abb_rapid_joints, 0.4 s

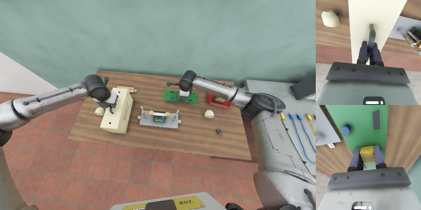R joints 66 38 -85 88 71 -80 -27, 555 -210 104, 0 0 -100, 98 -22 0, 29. L joints 86 47 -101 109 83 -78 50, 491 217 202, 0 0 -100, -22 -98 0, 11. Torso joints 372. Base. Head -7 66. Camera 219 -7 738, 41 -5 -91, -11 -99 0
T_ROB_R: MoveAbsJ [66.0,37.6,-84.7,87.6,71.1,-79.6,-26.5], vmax, fine, tool0;
T_ROB_R: g_MoveTo 29.5;
T_ROB_L: MoveAbsJ [86.4,46.7,-100.8,108.5,83.3,-78.0,50.1], vmax, fine, tool0;
T_ROB_L: g_MoveTo 11.1;
Set_torso [371.8];
Set_base [0.0,0.0,0.0];
Set_head [-6.6,65.9];

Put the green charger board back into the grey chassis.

T_ROB_R: MoveAbsJ [72.3,37.0,-81.4,101.7,75.8,-90.6,-13.9], vmax, fine, tool0;
T_ROB_R: g_MoveTo 0.0;
T_ROB_L: g_MoveTo 0.0;
Set_base [0.0,-0.1,0.0];
